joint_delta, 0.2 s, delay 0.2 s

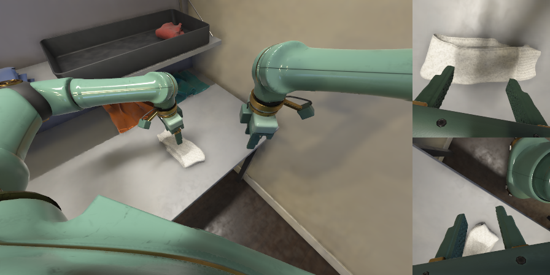R joints 106 18 -99 106 126 -98 14, 411 -26 215, 0 0 -100, -97 -23 0, 41. L joints 75 54 -82 114 107 -105 57, 425 242 108, -1 0 -100, 58 82 0, 73. Torso joints 339. Base. Head 17 54. Camera 135 22 565, 55 17 -81, 30 -95 0

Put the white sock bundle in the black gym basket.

R502500501501502499501500 L414465509426392573508500 T499 B500500500
